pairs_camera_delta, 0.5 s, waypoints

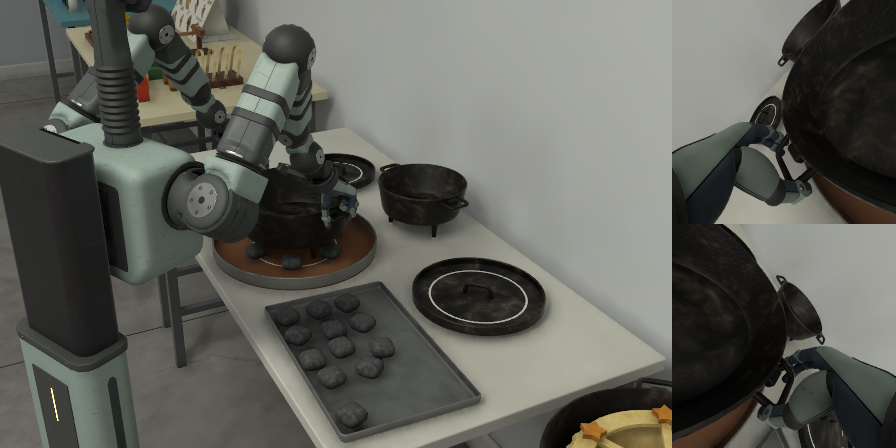R 4 -11 1747, -1 89 45, 75 -29 59, 45, tips 12 11 105, 20 73 105, 5 64 105, -9 36 48. L -209 -122 1957, -1 89 46, -75 30 -59, 49, tips 13 -10 105, 20 -75 105, 5 -69 105, -9 -36 48. Base. Camera 1675, 0 -89 -46

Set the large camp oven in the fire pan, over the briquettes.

R: position x=-1 y=+2 z=-1 rotation rx=+0.3 ry=+0.1 rz=-0.2 grip=-15 thumb thumb_x=+3 thumb_y=+27 thumb_z=-5 index index_x=-1 index_y=-16 index_z=-1 middle middle_x=+0 middle_y=-7 middle_z=-2 ring ring_x=+0 ring_y=+0 ring_z=+0 | L: position x=-1 y=+3 z=-1 rotation rx=+0.3 ry=+0.3 rz=-0.1 grip=-15 thumb thumb_x=+1 thumb_y=-26 thumb_z=-6 index index_x=-2 index_y=+15 index_z=+0 middle middle_x=+0 middle_y=+10 middle_z=-2 ring ring_x=+0 ring_y=+0 ring_z=+0 | base forward=+0 left=+0 turn_left=+0.0
